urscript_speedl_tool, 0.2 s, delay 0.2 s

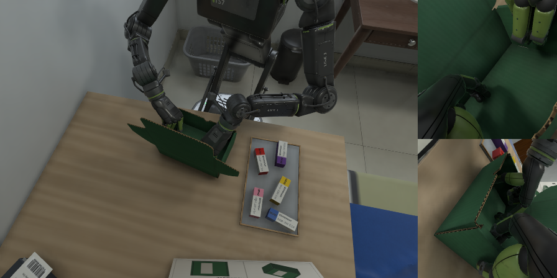R -130 752 424, -18 92 -35, 89 0 -45, 11, tips 15 35 123, 23 61 125, 6 61 124, -10 43 54, -22 41 52. L 14 782 356, -1 100 0, 73 1 68, 76, tips 14 1 124, 24 -90 125, 6 -91 124, -10 -41 62, -22 -40 56. Base. Camera 798, 2 89 46, 100 -2 0

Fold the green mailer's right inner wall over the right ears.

speedl(in_tool([0.000, -0.002, -0.006, -0.03, -0.02, 0.00]), a=5) # right
rq_move(255) # right
set_thumb([0.001, 0.010, -0.005]) # right
set_index([-0.001, -0.008, -0.007]) # right
set_middle([-0.002, -0.008, -0.006]) # right
set_ring([0.000, 0.000, 0.000]) # right
set_little([0.000, 0.000, 0.000]) # right
speedl(in_tool([0.000, 0.000, 0.000, 0.00, 0.01, 0.00]), a=5) # left
rq_move(63) # left
set_thumb([0.000, 0.000, 0.000]) # left
set_index([0.000, 0.000, 0.000]) # left
set_middle([0.000, 0.000, 0.000]) # left
set_ring([0.000, 0.000, 0.000]) # left
set_little([0.000, 0.000, 0.000]) # left
set_base([0.000, 0.000, 0.00])
